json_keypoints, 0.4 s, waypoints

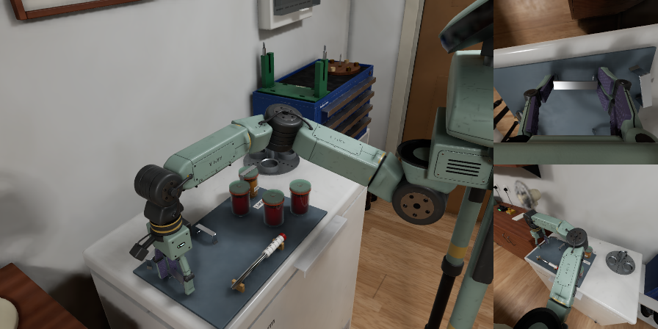R 686 340 32, 0 0 -100, 94 -34 0, 70. Base. Camera 256 806 659, 40 -77 -50, -90 -43 -6
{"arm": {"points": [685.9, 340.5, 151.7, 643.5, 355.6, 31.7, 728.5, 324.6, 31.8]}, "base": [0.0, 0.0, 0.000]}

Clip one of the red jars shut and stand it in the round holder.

{"arm": {"points": [685.5, 340.0, 151.6, 651.1, 352.2, 31.6, 720.1, 327.0, 31.7]}, "base": [0.0, 0.1, 0.000]}
